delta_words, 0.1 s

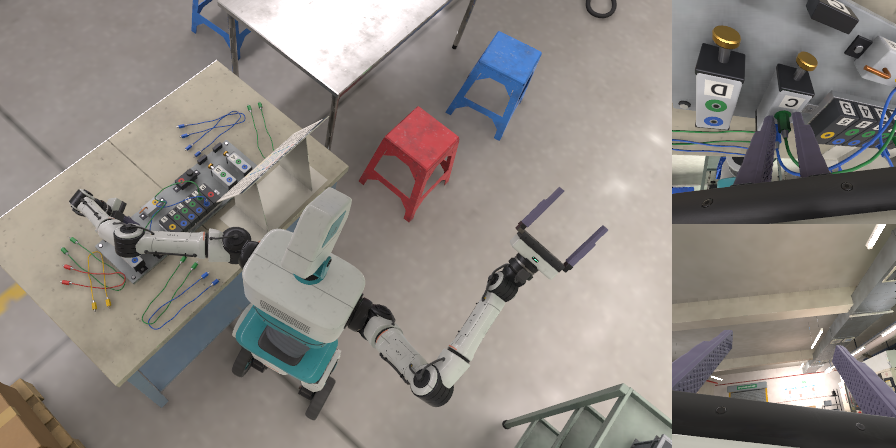R 701 1134 609, 57 -63 53, 78 23 -57, 128. L -499 1916 844, 61 79 -10, 20 -2 98, 22. Base. Camera 1995, 9 90 43, 99 -10 0

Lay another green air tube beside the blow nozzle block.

R right 0 L left 13 up 27 away 2 B500500500
